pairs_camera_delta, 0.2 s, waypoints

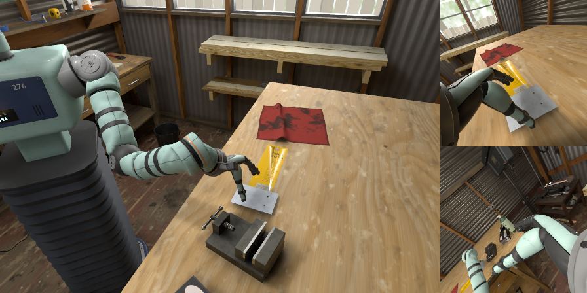R -538 5 447, 95 -9 29, 27 70 -66, 81, tips 13 -10 103, 18 89 104, 3 90 105. L 76 96 691, 50 79 36, -40 58 -71, 81, tips 13 10 103, 18 -89 104, 3 -89 105. Camera 1643, -3 -81 -59

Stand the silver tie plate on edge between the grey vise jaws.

R: position x=+0 y=+0 z=+0 | L: position x=+6 y=+16 z=+12 rotation rx=-0.4 ry=+0.3 rz=+0.5 thumb thumb_x=+0 thumb_y=+0 thumb_z=+0
